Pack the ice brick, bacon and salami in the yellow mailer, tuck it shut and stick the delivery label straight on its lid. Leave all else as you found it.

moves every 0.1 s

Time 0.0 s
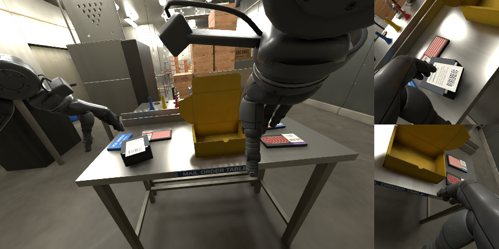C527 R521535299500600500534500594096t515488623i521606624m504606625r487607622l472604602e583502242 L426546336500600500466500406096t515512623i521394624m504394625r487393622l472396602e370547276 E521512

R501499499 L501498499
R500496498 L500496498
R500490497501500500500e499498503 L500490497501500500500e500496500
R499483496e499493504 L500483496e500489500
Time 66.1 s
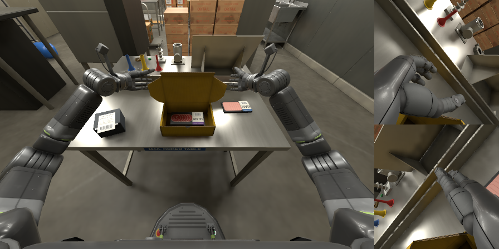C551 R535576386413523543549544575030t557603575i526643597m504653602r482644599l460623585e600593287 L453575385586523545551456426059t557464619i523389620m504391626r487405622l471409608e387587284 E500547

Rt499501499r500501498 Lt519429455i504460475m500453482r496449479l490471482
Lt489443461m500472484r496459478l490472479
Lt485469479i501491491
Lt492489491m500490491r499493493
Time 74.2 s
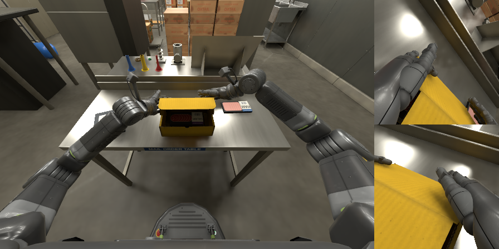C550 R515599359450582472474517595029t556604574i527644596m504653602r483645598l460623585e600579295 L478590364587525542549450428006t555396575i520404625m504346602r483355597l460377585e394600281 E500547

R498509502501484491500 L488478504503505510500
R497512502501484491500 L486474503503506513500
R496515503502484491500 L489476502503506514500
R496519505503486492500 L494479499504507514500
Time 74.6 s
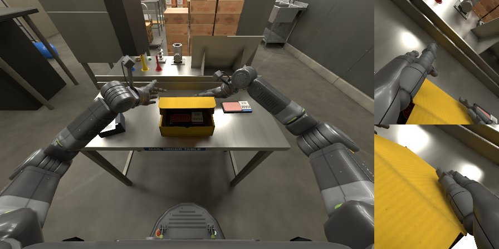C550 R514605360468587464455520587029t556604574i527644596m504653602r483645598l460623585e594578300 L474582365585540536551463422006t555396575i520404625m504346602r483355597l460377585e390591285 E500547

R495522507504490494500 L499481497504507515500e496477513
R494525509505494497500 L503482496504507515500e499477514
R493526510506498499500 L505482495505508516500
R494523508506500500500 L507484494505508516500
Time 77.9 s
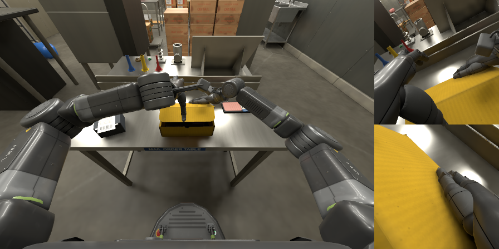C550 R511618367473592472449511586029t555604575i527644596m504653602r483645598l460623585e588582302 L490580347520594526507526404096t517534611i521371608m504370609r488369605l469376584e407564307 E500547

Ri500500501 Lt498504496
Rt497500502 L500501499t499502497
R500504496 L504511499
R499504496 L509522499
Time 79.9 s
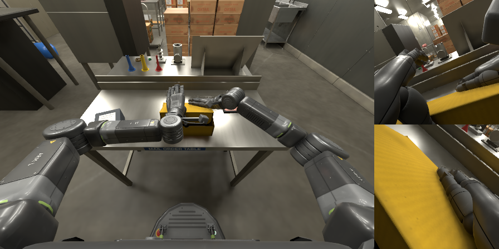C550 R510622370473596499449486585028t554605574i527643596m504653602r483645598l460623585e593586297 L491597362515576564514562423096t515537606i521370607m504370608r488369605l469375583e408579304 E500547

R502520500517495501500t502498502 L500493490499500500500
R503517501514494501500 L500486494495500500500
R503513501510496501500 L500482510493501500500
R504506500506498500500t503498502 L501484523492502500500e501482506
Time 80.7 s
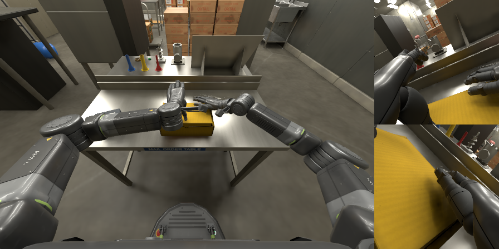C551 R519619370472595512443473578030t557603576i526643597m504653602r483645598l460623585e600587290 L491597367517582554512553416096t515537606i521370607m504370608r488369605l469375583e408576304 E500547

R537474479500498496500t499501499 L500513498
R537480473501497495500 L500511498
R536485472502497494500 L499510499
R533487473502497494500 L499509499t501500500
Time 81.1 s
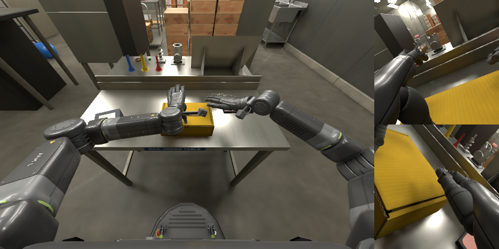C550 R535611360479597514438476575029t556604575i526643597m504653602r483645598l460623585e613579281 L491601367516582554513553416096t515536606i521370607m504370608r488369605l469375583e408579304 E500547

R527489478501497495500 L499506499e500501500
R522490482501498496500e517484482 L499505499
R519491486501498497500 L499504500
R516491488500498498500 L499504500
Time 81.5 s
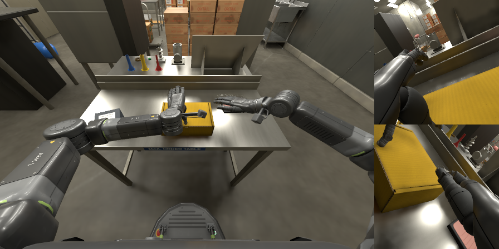C551 R545607353483597515435478572029t556604575i526643597m504653602r483645598l460623585e621573273 L491603367517582554513553416096t515537606i521370607m504370608r488369605l469375583e408579304 E500547

R512493489500498498500 L499503499
R509495492501499497500 L499504499
R505497496
hold
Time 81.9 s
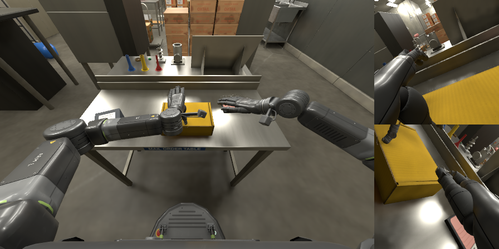C550 R549606351486598516433479571029t556604575i526643597m504653602r483645598l460623585e624570269 L491603367517583553513552416096t516536606i521370607m504370608r488369605l469375583e408579304 E500547

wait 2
R499499499
Li500501502
Lt502496504i501505506m500503503r500509505l500501502
Lt499488511i502512511m501511509r499542511l502521517
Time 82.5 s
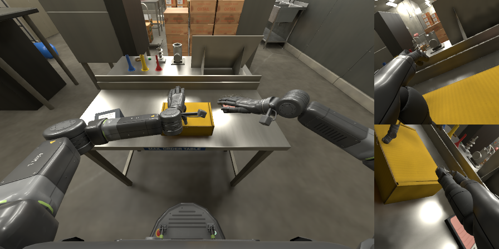C550 R549606351486598516433479571029t556604575i526643597m504653602r483645598l460623585e624570269 L491603367517583553513552415096t516536607i522373611m504371610r488375608l469376585e408579304 E500547

Lt495483514i502519514m502514512r501580489l506558519
Lt498480514i502516510m502515511r502576464l509580490
Lt501481512i501509505m501510507r502545456l507561460
Lt503482510i500507503m500510505r501513473l504527461
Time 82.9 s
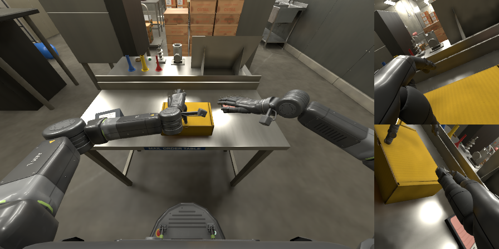C550 R549606351486598516433479571029t556604575i526643597m504653602r483645598l460623585e624570270 L491602366517584552512550415096t514529615i524390623m506388623r489459575l478461572e408579305 E500547

Lt504478510i500504502l501504480
Lt501475510r500499496l500500494
L498503504t500478508i500510501m500507500r500500496l500500496
L498494503t498479506i500512501m500512500
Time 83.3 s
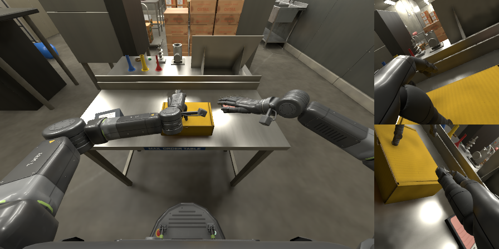C550 R549606351486598516433479571029t556604575i526643597m504653602r483645598l460623585e624570269 L491602366517584552512551415096t516510623i523400625m506397625r490460568l478461560e408578304 E500547

R499499501 L492486500505498501500t498483502i500511500m500512500
L482479492505498501500t499490500i500511500m500513500e486491496
L470482485506497502500t500494500i500513500m500512500e477491491
L464489481506496503500i500513500m500512500e473495487
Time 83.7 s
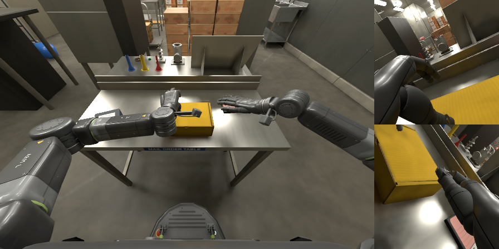C551 R548606351486598516433479571029t556604575i526643597m504653602r483645598l460623585e624570269 L483596363513580558514557419066t515496625i523416625m506413625r490460567l478461559e403576302 E500547

L461498480506495504500t500498498i500512500m500512500e473500484
L460502480506494504500t500492499i500512500m500512500e473502481
L461504480507494504500t500489500i500511500m500512500e474503480
L462505480507494504500t500488500i500505500m500505500e475503479
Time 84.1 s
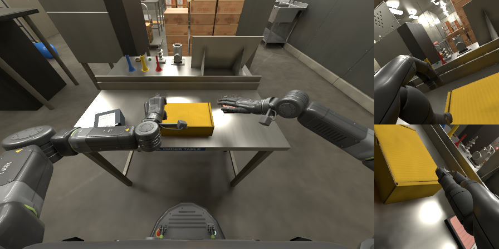C550 R549606351486598516433479572029t556604575i526643597m504653602r483645598l460623585e624570269 L467597355503575566517565426043t515487624i523430625m506428625r490460567l478461559e392577294 E500547

L461506480507494505500t500488500i500503500m500505500e476503478
L461506480508493505500t500489500e477503477
L462507480508493505500t500498500i500503500r500500499e478503477
L462508480508493505500t499500500i500501500e479502476
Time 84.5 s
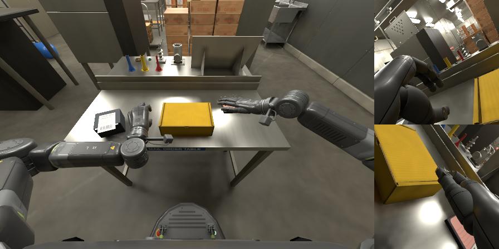C550 R549606351486598516433479571029t556604575i526643597m504653602r483645598l460623585e624570269 L450599347492567574518574435031t515478624i523433625m506431625r490460566l478461559e382578285 E500547

L462509480507493505500t500499500
L463509480507494505500t501493499i500502499m500503499r500499499
L463509479507494505500t500498500i500499500m501500500r500499500
L463509479507494505500t500497500i500501500m500501500
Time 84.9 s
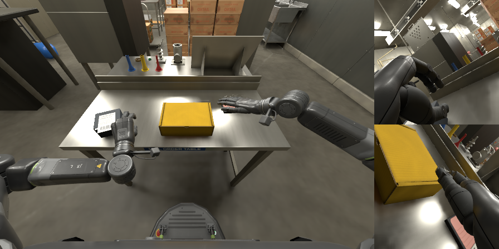C550 R549606351486598516433479571029t556604575i526643597m504653602r483645598l460623585e624570269 L435603339481558579518581444027t515475624i523433625m506433625r490460566l478461559e374578273 E500547

L463509479507494504500t500501501i500498501m500499501e484495474
L463510479507494504500e485493475
L463510479506495504500m500499500e486492474
L463510479505495504500
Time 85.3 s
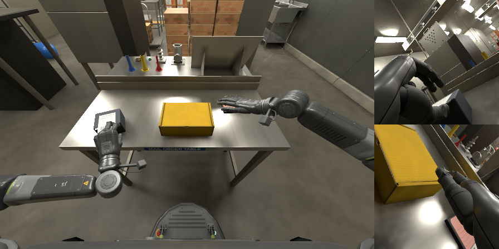C550 R549606351486598516433479571029t556604575i526643597m504653602r483645598l460623585e624570269 L419607330471549582517587454028t515475625i523432626m506432625r490459566l478461559e367576262 E500547

L464510482504496502500
L466510486502498501500
L474511493
L486510503
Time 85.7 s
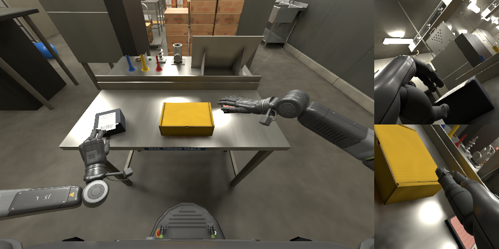C550 R549606351486598516433479571029t556604575i526643597m504653602r483645598l460623585e624570269 L407611325469547583517588456029t515475625i523432626m506432625r490459566l478461559e363571252 E500547

L495508508
hold
L500500502
hold
hold
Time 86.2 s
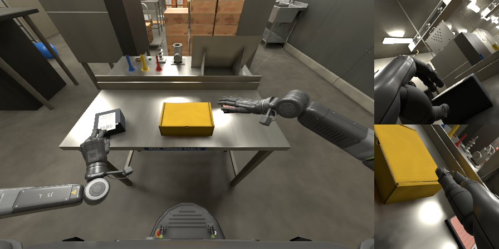C550 R549606351486598516433479571029t556604575i526643597m504653602r483645598l460623585e624570269 L406613327468547583517588456029t515475625i523432626m506432625r490459566l478461559e363571252 E500547

L497500510t500493499i500506499m500505500
L493500519
L491500523t500493500i500506500m500505500
L492501521t500496500i500504500m500505500
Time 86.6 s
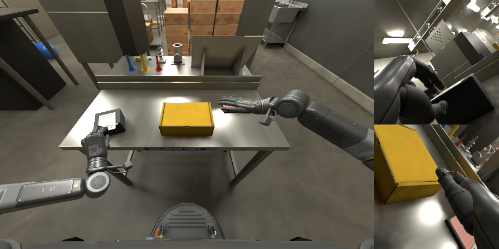C550 R549606351486598516433479571029t556604575i526643597m504653602r483645598l460623585e624570269 L404613333468547582517588456017t515469624i523437625m506436625r490459566l478461559e363571253 E500547

L494500516t500497500i500504500m500505500
L496499510t500495500i500505500m500505500
L498499505i500504500m500505500
Lt500496500i500505500m500505500
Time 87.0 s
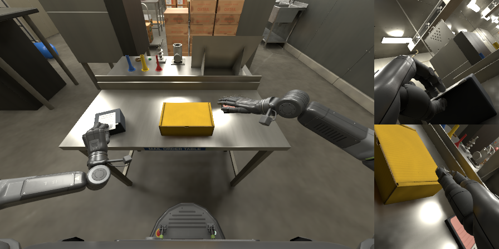C550 R549606351486598516433479571029t556604575i526643597m504653602r483645598l460623585e624570269 L402613338468547583517588456006t515464625i524443625m506442625r490459566l478461559e363571254 E500547

Lt500495500i500503500m500505500
Lt500495500i500499500m500499500
Lt500495500m500499499
Lt500496498i499504499m500504498
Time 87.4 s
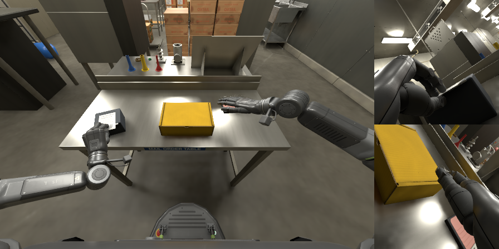C550 R549606351486598516433479571029t556604575i526643597m504653602r483645598l460623585e624570269 L402613339468547583517588456002t515460625i524443626m506443626r490459566l478461559e363571254 E500547

Lt500492497i499508498m500509497r500500497l501499498
Lt501489495i498511497m499511496
Lt501488495i498509497r500500497l501499497
L502499496m499509496r500500497
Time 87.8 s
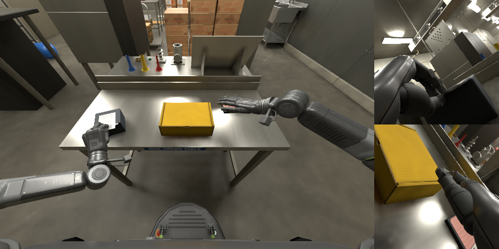C550 R549606351486598516433479571029t556604575i526643597m504653602r483645598l460623585e624570269 L402612339468546583517589457000t515458624i523445626m506445626r490459563l479460557e363571254 E500547

L504496489l500500498
L506491482t501490496r500500497l500500498e497493495
L508485478l500500498
L507476483r500499497l500499498
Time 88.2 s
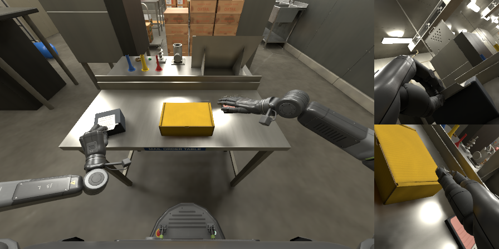C550 R549606351486598516433479571029t556604575i526643597m504653602r483645598l460623585e624570269 L404609333468547582517588456000t515457623i523446625m506447625r490460560l479460554e363569252 E500547

L504467489
L501459498m500506497r500499497l500499498
L498455505
L506460512500501500500
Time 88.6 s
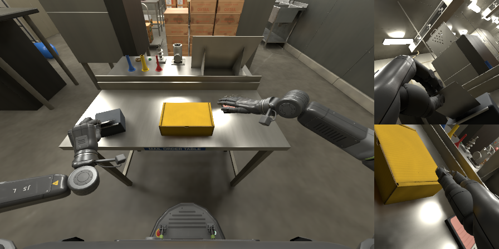C550 R549606351486598516433479571029t556604575i526643597m504653602r483645598l460623585e624570269 L405594331468547582517588456000t515458623i523447625m506447625r490458557l478459552e360562246 E500547

L521470516500503500500r500499499l500499499
L537481518500504500500
L547491518501505500500e515518546
L551497516501506500500e521519550
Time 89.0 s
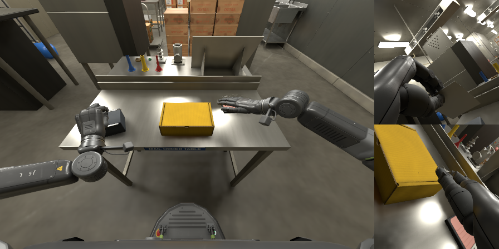C550 R549606351486598516433479571029t556604575i526643597m504653602r483645598l460623585e624570269 L418585339473547584515588455000t515458623i523447625m507447625r490458556l478458551e363566258 E500547

L552499515500506500500e525519549
L553499514500506500500e529520547
L553499514500506500500e532517545
L552499514500506500500e534515541
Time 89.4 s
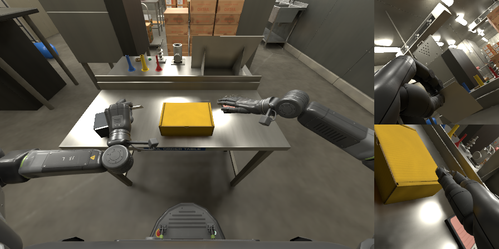C550 R549606351486598516433479571029t556604575i526643597m504653602r483645598l460623585e624570269 L439585345480547586511588454000t515458623i523447625m507447625r490458556l478458551e375574277 E500547

L553498515500507500500e536513538
L553498515500507500500e538511535
L552499514500506500500e539509532
L551499513500506500500e541507529
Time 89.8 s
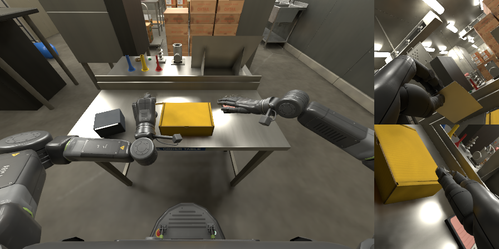C550 R549606351486598516433479572029t556604575i526643597m504653602r483645598l460623585e624570269 L462585352488547587506588453000t515458623i523447625m507447625r490458556l478458551e390578293 E500547

L551498513500506500500e540506525
L551498514500507500500e539505522
L549498513501507499500e538504518
L543499511501505499500e534502515
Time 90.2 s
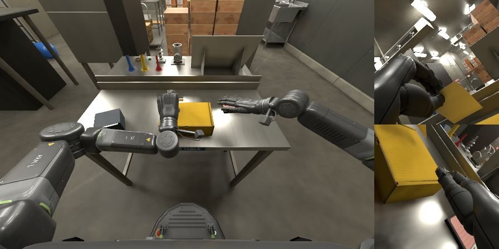C551 R549606351486598515433479572029t556604575i526643597m504653602r483645598l460623585e624570269 L483585358495547588502588453000t515458623i523447625m507447625r490458556l478458551e407580302 E500547

L532498508500504500500
L520499505
L508498501500502500500
hold
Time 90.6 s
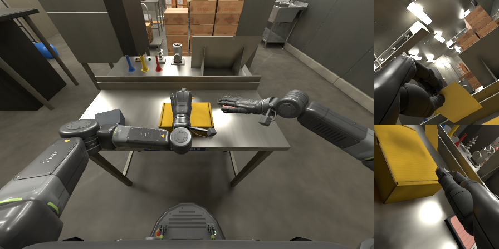C550 R548606351486598516433479572029t556604575i526643597m504653602r483645598l460623585e624570269 L493585361499547588500588453000t515458623i523447625m507447625r490458556l478458551e414581305 E500547

hold
L498499499
hold
hold
L498499499
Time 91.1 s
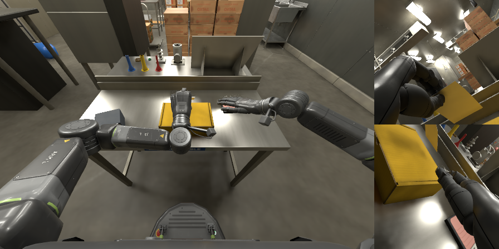C550 R548606351486598516433479571029t556604575i526643597m504653602r483645598l460623585e624570269 L493585361499547588500588453000t515458623i523447625m507447625r490458556l478458551e414581305 E500547

L497499499
hold
hold
hold
L499509496
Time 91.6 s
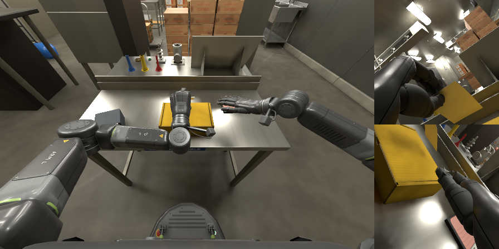C550 R548606351486598516433479571029t556604575i526643597m504653602r483645598l460623585e624570269 L493585361499547588500588453000t515458623i523447625m507447625r490458556l478458551e414581305 E500547

L499519493
L499522493500501500500e500510496
L499518495e500507497
L499514497499501500500t501492497i499507497r500499499e500506498
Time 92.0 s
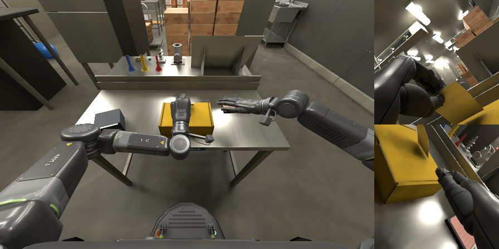C550 R548606351486598515433479572029t556604575i526643597m504653602r483645598l460623585e624570269 L493593359500547588500588453000t515458623i523447625m507447625r490458556l478458551e413585303 E500547

R497499500500499500500 L499513496498500500500e501506498
R488502505501497502500 L499513493495500500500
R477505511502494503500 L499513490493500500500
R464509516504491504500 L499514490492500500500
